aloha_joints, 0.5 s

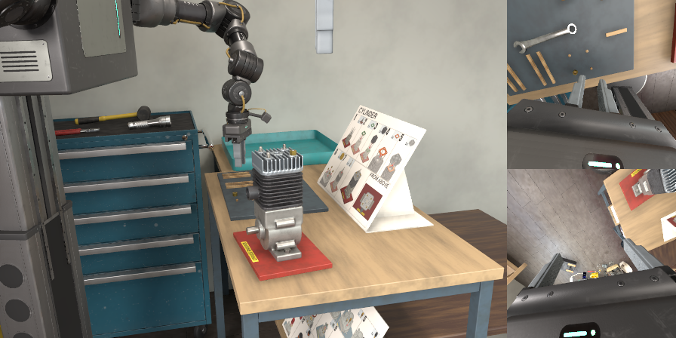R joints 128 25 -128 83 -75 36 141, 585 -293 497, 0 0 -100, 0 100 0, 110. L joints 83 53 -124 121 -56 -24 -38, 356 350 140, 1 0 -100, -19 -98 0, 23. Torso joints 915. Base. Camera 567 -980 518, -12 95 -29, 99 12 -4
[1.443, 0.921, -2.172, 2.120, -0.980, -0.421, -0.664, 0.21, 2.226, 0.442, -2.234, 1.441, -1.310, 0.622, 2.454, 1.00, 0.915, 0.000, 0.000, 0.000]

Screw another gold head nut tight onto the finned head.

[1.223, 1.029, -2.119, 1.964, -0.808, -0.466, -0.581, 0.21, 2.224, 0.443, -2.235, 1.441, -1.309, 0.621, 2.453, 1.00, 0.915, 0.000, 0.000, 0.000]
